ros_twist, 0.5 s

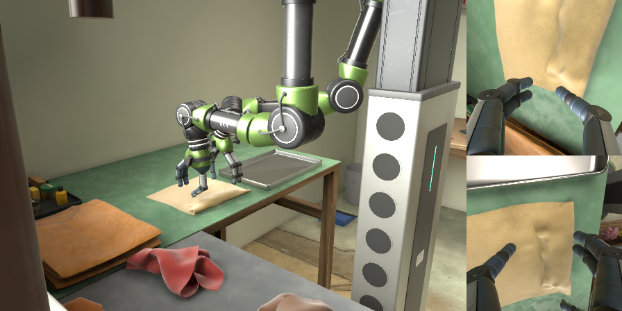R 445 74 54, -13 0 -99, -99 1 13, 90, tips 0 -54 145, 12 53 147, -12 53 147. L 436 236 69, 43 0 -90, -90 0 -43, 36, tips 0 27 145, 12 -26 146, -12 -26 146. Base. Camera -468 974 534, 66 -69 -30, -72 -69 -1

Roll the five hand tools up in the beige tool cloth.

right_twist: {linear: {x: -0.020, y: 0.035, z: 0.006}, angular: {x: 0.01, y: -0.08, z: 0.00}}
right_gripper: {position: 0.092}
right_thumb: {thumb_x: 0.000, thumb_y: 0.000, thumb_z: 0.000}
right_index: {index_x: 0.000, index_y: 0.000, index_z: 0.000}
right_middle: {middle_x: 0.000, middle_y: 0.000, middle_z: 0.000}
left_twist: {linear: {x: -0.071, y: 0.038, z: 0.017}, angular: {x: 0.00, y: -0.23, z: 0.00}}
left_gripper: {position: 0.036}
left_thumb: {thumb_x: 0.000, thumb_y: 0.000, thumb_z: 0.000}
left_index: {index_x: 0.000, index_y: 0.000, index_z: 0.000}
left_middle: {middle_x: 0.000, middle_y: 0.000, middle_z: 0.000}
cmd_vel: {linear: {x: 0.000, y: 0.000}, angular: {z: 0.000}}
